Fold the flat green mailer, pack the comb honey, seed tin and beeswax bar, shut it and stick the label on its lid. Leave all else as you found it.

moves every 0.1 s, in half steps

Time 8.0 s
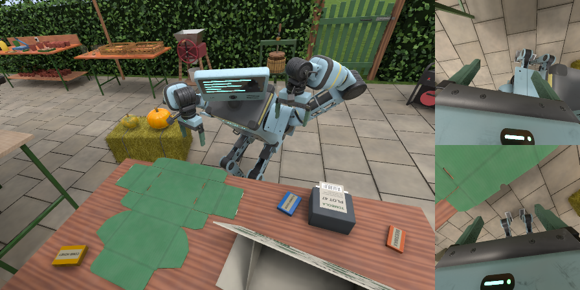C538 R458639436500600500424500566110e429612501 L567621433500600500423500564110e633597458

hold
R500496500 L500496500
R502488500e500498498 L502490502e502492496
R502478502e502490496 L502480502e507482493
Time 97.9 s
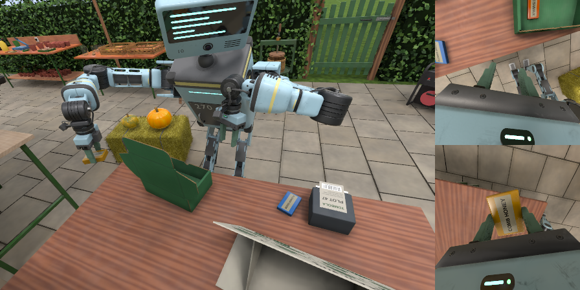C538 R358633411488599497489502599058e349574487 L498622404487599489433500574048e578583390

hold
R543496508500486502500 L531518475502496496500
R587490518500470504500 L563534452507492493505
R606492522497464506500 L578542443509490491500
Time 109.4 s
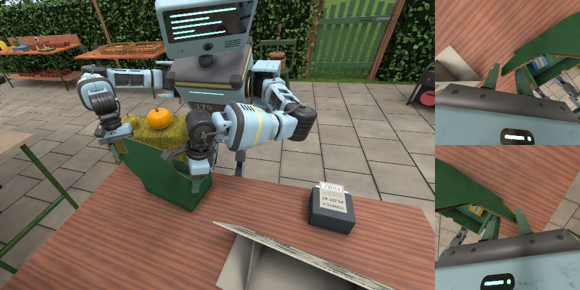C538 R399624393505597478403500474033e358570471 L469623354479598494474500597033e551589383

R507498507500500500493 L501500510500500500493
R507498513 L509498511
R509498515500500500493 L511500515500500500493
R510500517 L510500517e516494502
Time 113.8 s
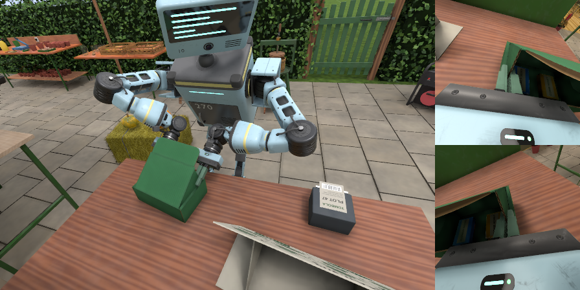C538 R418644399455544422414504551003e382573443 L466644374456545422412496547004e559608385

R503496514525500486500 L509498511525500486500
R506486523530500485500 L514486519530502483500
R508476523530500485500 L516476520528502483500
R508472521528502485500 L512472517528500485500e500456496
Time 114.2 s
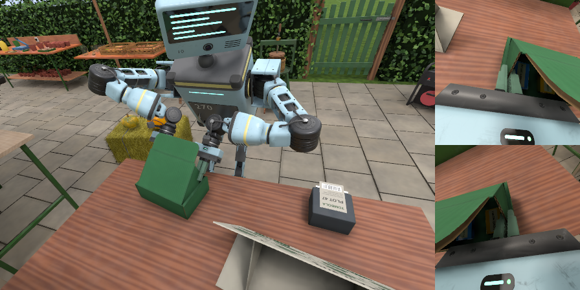C538 R420641403462565434414502551004e377566450 L468640377463565434412498548004e560602384

R506474517528502485500 L511472515526500484500e500460496
R507474515526502484500 L509474515525500486500e498464498
R505476515523502486500 L509474513525500488500
R503484508515500491500 L505482509515500493500
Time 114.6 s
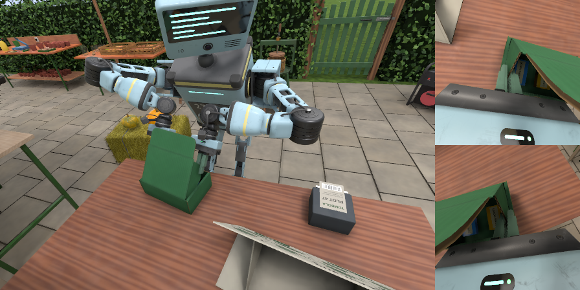C538 R421635407470579447414502552003e372560457 L470635380470579447412498547004e559593384

R500494504
hold
R498500500
R498500500500502500527 L500500500500500502526
hold
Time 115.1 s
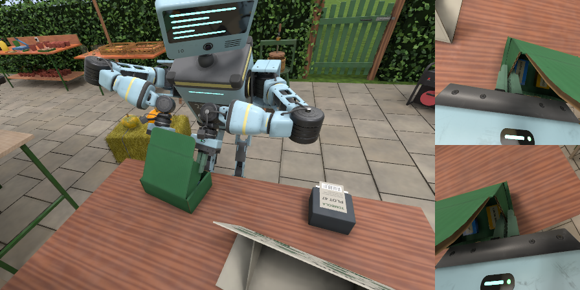C538 R421635407470580448414501551010e372559458 L470635380471580448412499547003e559593384

hold
hold
hold
hold
R504500504502500498500 L504500504502500498500
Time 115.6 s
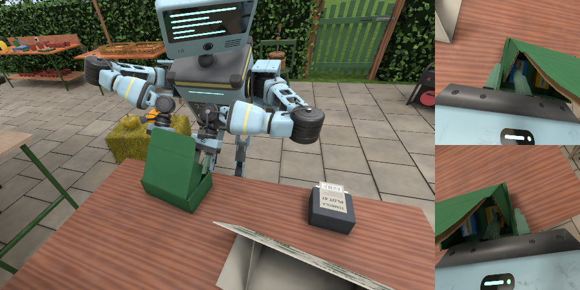C538 R421635407470580448415501552030e372559458 L470635380470580448412498547030e559593384

R515500532513498495500 L519498528511502491500
R521500556521498490500 L533496553519504486500
R498506562521506490500 L527498557521504486500
R467516553517518492500e469506533 L514502545519504488500
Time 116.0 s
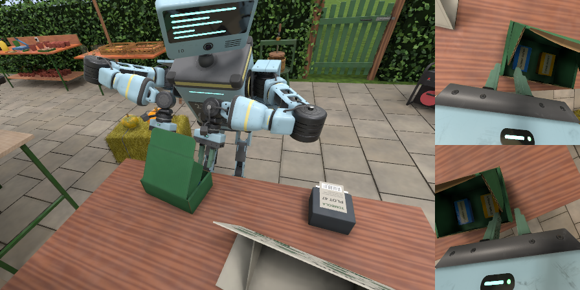C538 R423635416474587458415500553030e369559461 L475634389476587458413499549030e560591384

R446526545513526491500e462512541 L505504537517502488500e484488497
R442526539511526493500 L501504530515500489500
R464516525506516497500 L500502518509500495500
R487506509502506498500 L501502506504500498500
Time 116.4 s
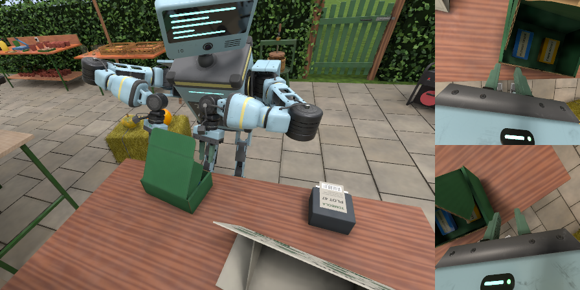C538 R413640425473591469425500566030e362562469 L476635396482593467413500550030e557590383

hold
hold
R475500484503514492493 L491490505504500498500
R451498469503526484486 L483480510508500497500
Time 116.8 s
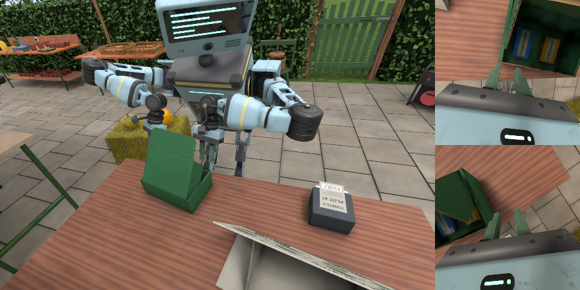C538 R411640423474592471428501569024e360563471 L476634396482593469413500550030e556590383

R441498464504530480500 L477474512509500495500
R443498464504530482493 L479474512509500495500
R445498463504530482500 L481476512509500495500
R447496463504530482500e488512519 L481476512511500495500
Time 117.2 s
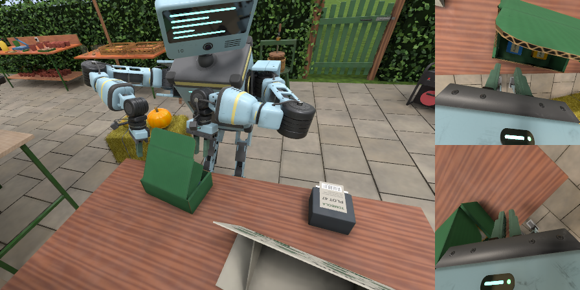C538 R400640417480596478444507582008e355568478 L471629398485595474413500549030e549586383

R449498461504530480500e493508511 L479476512511500495500
R456498460506530480492 L481478510509500495494
R466500457506528480500 L483480508507500495500
R474502453508528481500 L483482506509500495492
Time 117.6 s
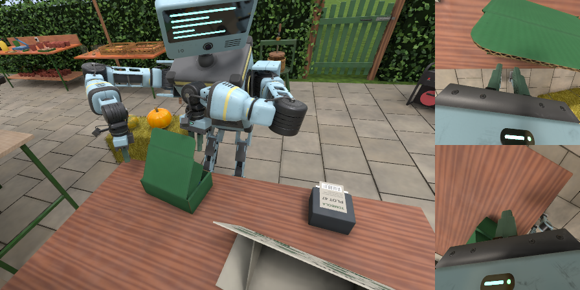C538 R389640407493599486468511594000e354570479 L467624401490598481413500549024e543583383

R485504450508528481500 L483482506508500497500
R491506449508526481500 L483482506506500497493
R495506447510526479500 L485482507506500497500
R497504445510526479500 L485484507506500497496
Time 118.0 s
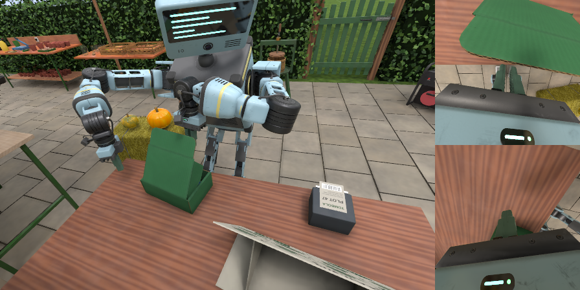C538 R386641396506600494490507599000e357574471 L463620402493599487413500549011e538581384

R503506446510526479500 L485486505506500497500
R511506449512526481500 L485486505506500497495
R523508448512526481500 L485486507506500497500e484484502
R539508449512524483500 L485488507506500497500e485474507
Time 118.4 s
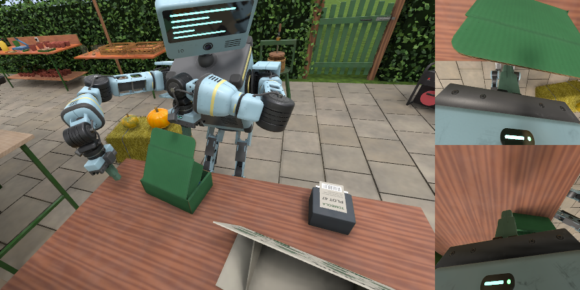C538 R388642384521598500510498599000e363579459 L460617404495600492413500549000e534579384

R561512453514524483500e550514440 L487490507506500497500e487474507
R581512455515524485500 L489492505506500497500e489482505
R592512456517524486500 L489494505506500497500e484492504
R596514457517522486500 L487494507506500497500e482496504
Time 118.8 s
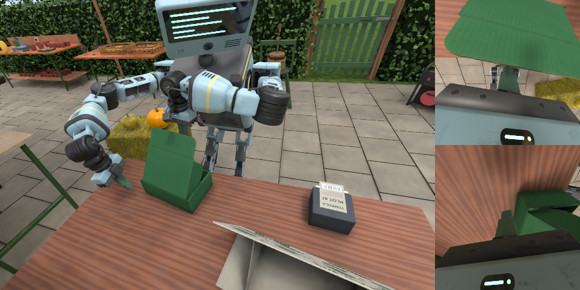C538 R404644374533594506526484595000e376582446 L457615405498600497413500549000e531575386

R596514457517522486500 L487494507504500498500
R588512460515522487500 L489494505504500498500
R557508475509514491500 L494494503
R519502492
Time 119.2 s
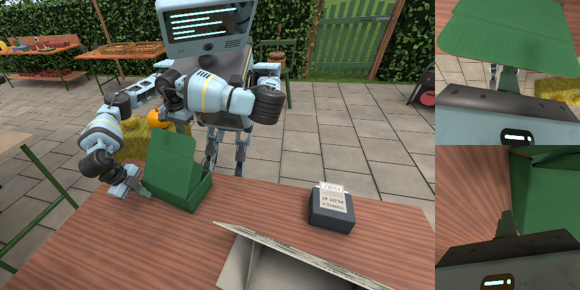C538 R422647366543589511537471588000e390589436 L455614406500600500413500549000e528575386

L500500502
hold
hold
hold
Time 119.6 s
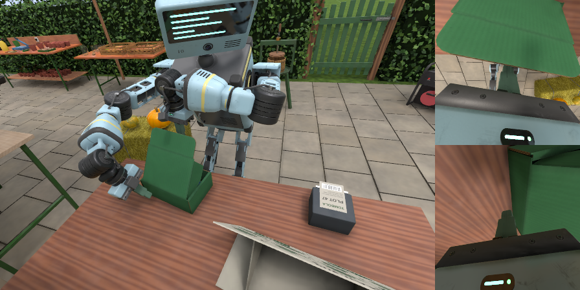C538 R422647366544589511538471588000e390589436 L455614406500600500413500549000e528575386

hold
L500500498
hold
hold
hold
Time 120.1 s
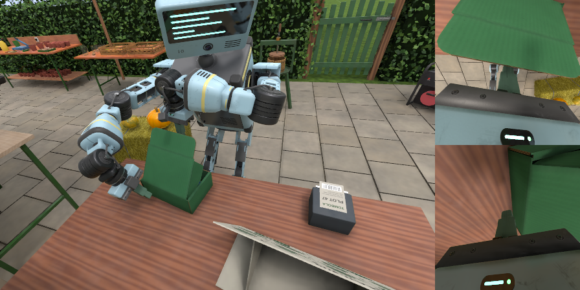C538 R422647366544589511537471588000e390589436 L455614406500600500413500549000e528575386

R522506504 L497516494
R543512508 L493532487
R549512511 L493538487
R539510510 L495538491
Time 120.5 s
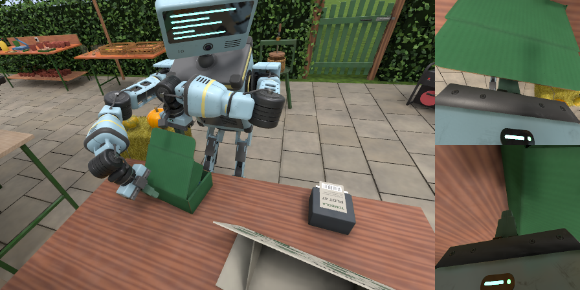C538 R428648367544589511537471588000e390589436 L454618404500600500413500549000e528578386

R521506508 L500536502
R507504507 L507536511
L510536519
L512536523
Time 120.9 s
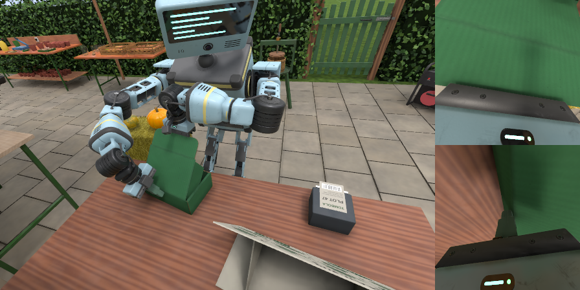C538 R432649369543589511538471588000e389589437 L455627406500600499413500549000e529582385

L510538521
R500500500 L509542515
L503546506e502522498
L498550498e502522498
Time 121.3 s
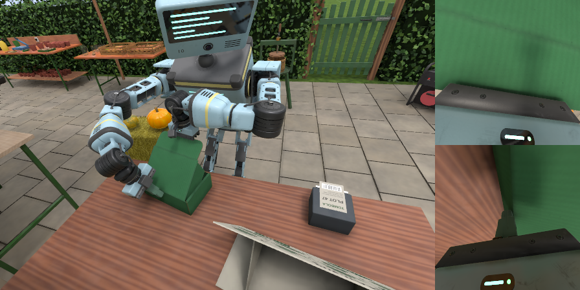C538 R432649368543590510538472588000e389589437 L457634410500600498413501549000e530586384

L495552489
R507502507504498498500 L491550485
R506502505 L495532489506500499500
hold
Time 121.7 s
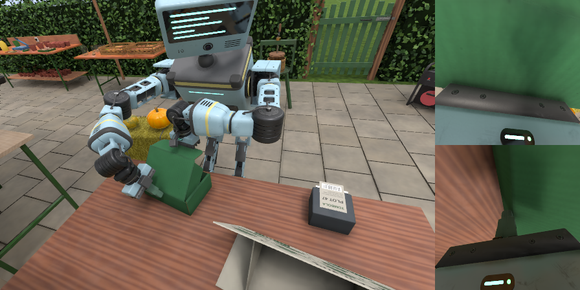C538 R431649368543590510538472588000e389588437 L456643408500600498413501549000e530590384

hold
hold
R506516505494502503500 L502518500511500495500
R504530504485506509500 L502532502515500491500
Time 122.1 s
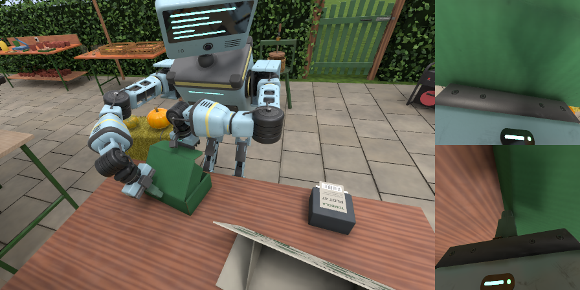C538 R431650368542590507540475588000e388588437 L457644408500600500413500549000e530591384

R503542506485506511500 L502540500
R504540504487504509500 L498540496504500498500
R506536505489504507500 L498540496498500502500
R503532506491502505500 L498538496494498503500
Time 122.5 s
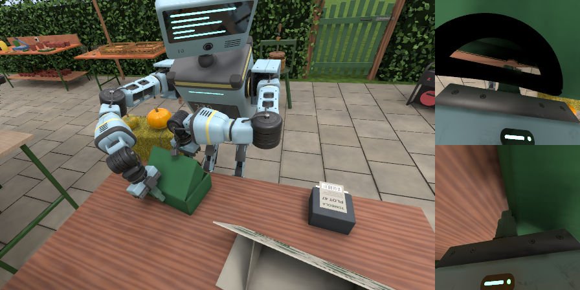C538 R432656368536593495545487588000e383587440 L457652408502600502413500549000e529596384

R503530506493502505500 L500538496493498505500
R504526502494502503500 L498538496493500505500
R502526500494502503500 L500536498492500503500e502510500
R500530500493502505500 L502534500492500503500e500508500
